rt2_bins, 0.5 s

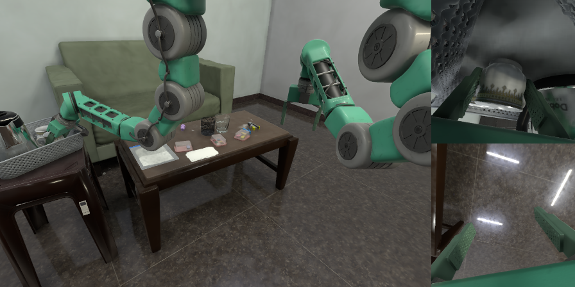R 319 -84 709, 0 0 -100, 0 -100 0, 104. L -15 860 563, -15 62 -77, -98 -22 1, 69. Base. Camera -512 -88 1041, 81 33 -49, 39 -92 3

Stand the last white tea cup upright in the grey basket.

0 128 128 128 128 128 128 0 128 128 128 128 128 128 54 128 128 128
